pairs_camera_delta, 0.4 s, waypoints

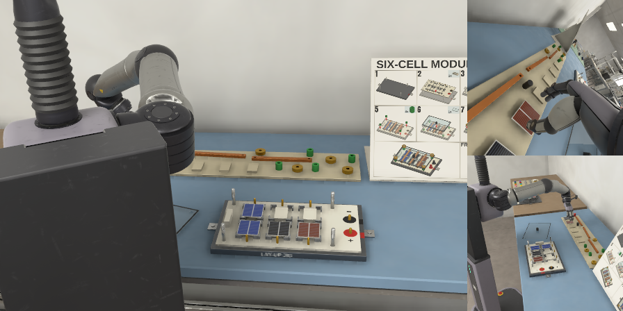R -222 -15 1476, 8 89 44, 98 1 -19, 50, tips 12 8 105, 20 70 106, 5 71 105, -8 34 55. Base. Camera 694, -5 -89 -45

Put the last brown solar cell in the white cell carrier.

position x=-9 y=+31 z=+13 rotation rx=-0.1 ry=-0.9 rz=-0.4 grip=-1 thumb thumb_x=+0 thumb_y=-1 thumb_z=+0 index index_x=+0 index_y=-1 index_z=+0 middle middle_x=+0 middle_y=+0 middle_z=+0 ring ring_x=+0 ring_y=+0 ring_z=+0 | base forward=+0 left=+0 turn_left=+0.0
